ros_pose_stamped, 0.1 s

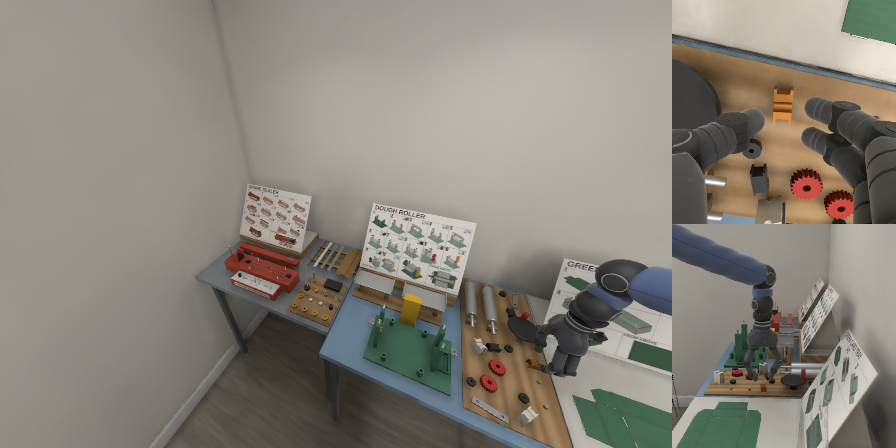R 735 -422 73, 0 0 -100, -99 -16 0, 35, tips 0 -29 176, 15 28 178, -15 28 178. Base. Camera 137 29 828, 75 35 -56, 42 -91 -1
pose: {position: {x: 0.7353, y: -0.4218, z: 0.0734}, orientation: {x: -0.762, y: 0.648, z: 0.002, w: 0.001}}
gripper: {position: 0.0348}
thumb: {thumb_x: 0.0000, thumb_y: -0.0293, thumb_z: 0.1761}
index: {index_x: 0.0152, index_y: 0.0280, index_z: 0.1780}
middle: {middle_x: -0.0152, middle_y: 0.0281, middle_z: 0.1776}
base: {forward: 0.0000, left: 0.0000, turn_left: 0.000}

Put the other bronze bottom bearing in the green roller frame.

pose: {position: {x: 0.7362, y: -0.4211, z: 0.0493}, orientation: {x: -0.762, y: 0.648, z: 0.001, w: 0.001}}
gripper: {position: 0.0289}
thumb: {thumb_x: 0.0000, thumb_y: -0.0248, thumb_z: 0.1754}
index: {index_x: 0.0152, index_y: 0.0236, index_z: 0.1774}
middle: {middle_x: -0.0152, middle_y: 0.0243, middle_z: 0.1770}
